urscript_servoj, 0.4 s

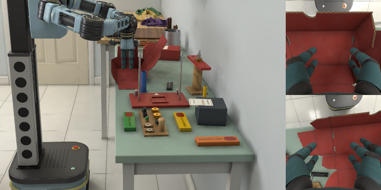R joints 77 49 -85 113 78 -88 -20, 437 -164 88, 3 -1 -100, 11 99 0, 82, tips 19 -49 131, 19 49 131, -19 49 131, -19 -49 131. L joints 73 11 -86 84 73 -90 -19, 450 -21 51, -1 1 -100, 3 100 1, 82, tips 18 49 131, 19 -49 131, -19 -49 131, -19 49 131. Torso joints 655. Base. Camera 327 -2090 644, 9 93 -35, 100 -9 2
servoj([1.3460, 0.8483, -1.4868, 1.9699, 1.3654, -1.5394, -0.3444]) # right
rq_move(69) # right
set_thumb([0.019, -0.049, 0.131]) # right
set_index([0.019, 0.049, 0.131]) # right
set_middle([-0.019, 0.049, 0.131]) # right
set_ring([-0.019, -0.049, 0.131]) # right
servoj([1.2714, 0.1842, -1.4937, 1.4635, 1.2780, -1.5716, -0.3311]) # left
rq_move(68) # left
set_thumb([0.018, 0.049, 0.131]) # left
set_index([0.019, -0.049, 0.131]) # left
set_middle([-0.019, -0.049, 0.131]) # left
set_ring([-0.019, 0.049, 0.131]) # left
set_torso([0.655])
set_base([0.000, 0.000, 0.0000])

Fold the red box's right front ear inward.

servoj([1.3492, 1.0031, -1.5267, 2.1784, 1.3157, -1.5152, -0.1215]) # right
rq_move(68) # right
servoj([1.2133, 0.1667, -1.5693, 1.3843, 1.2370, -1.4553, -0.3650]) # left
rq_move(69) # left
set_index([0.019, -0.048, 0.131]) # left
set_middle([-0.019, -0.050, 0.131]) # left
set_torso([0.654])
set_base([0.000, 0.000, -0.0001])
